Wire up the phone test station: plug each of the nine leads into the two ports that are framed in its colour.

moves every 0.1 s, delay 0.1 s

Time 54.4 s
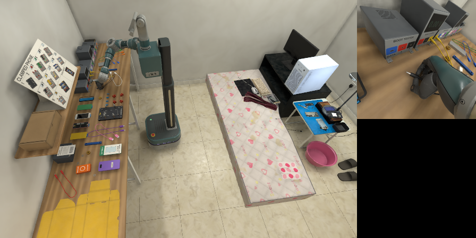C553 R303828591481597488440498580001t518535606i518558607m507543574r490540566l479539560e349749648

Rt500502498i501496498m500500499r500500499l500500499
Rt501508495i502492494m500500497r500500497l501500497
Rt501512493i503487492
Ri502489494m500500497r500500497
Rt501513494i503488494m500500497r500500497l501500497
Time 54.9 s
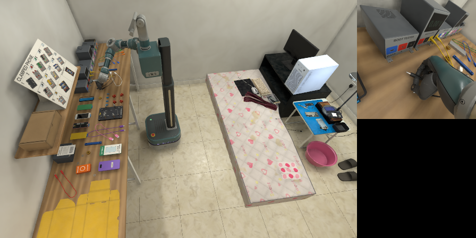C553 R303829591481598488440498580000t519536604i519556606m507543571r490540563l479539557e349749648

Rm500500497
Ri503487494m500500497r500500497
Rm500500497r500500497l500500498
hold
R502501499t502520488i504482488m500500497r499501498l500501498
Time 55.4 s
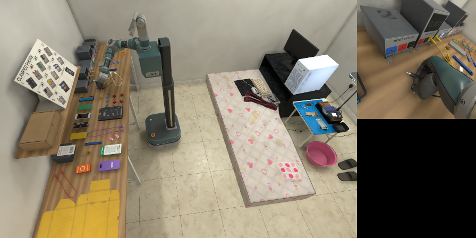C553 R303829591481598488440498580000t518536605i519555607m507543567r491540559l479539553e349749648

R502498499t503525483i505478483
R502493500t503525482i505477482m500501498l500501499
R502484501500501500500t503525483m500501498r500501499l500501499
R505475506500503500500t502521487i504479486m500501498r500501498l500501498
R512469513500505500500t501517490i503483489m500500497r500501497
